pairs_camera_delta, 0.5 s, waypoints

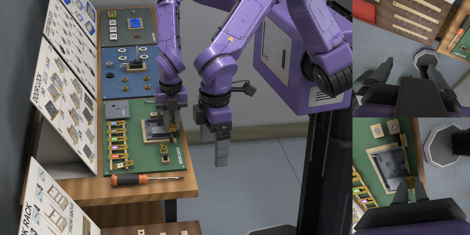R -14 23 1816, 2 86 51, 100 -6 7, 21. L 86 70 1341, 1 86 51, -27 -49 83, 94. Base. Camera 993, -1 -86 -51

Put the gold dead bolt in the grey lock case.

R: position x=+0 y=+0 z=+4 rotation rx=+0.3 ry=-1.1 rz=-0.2 grip=-21 | L: position x=+0 y=+0 z=+0 | base forward=+0 left=+0 turn_left=+0.0
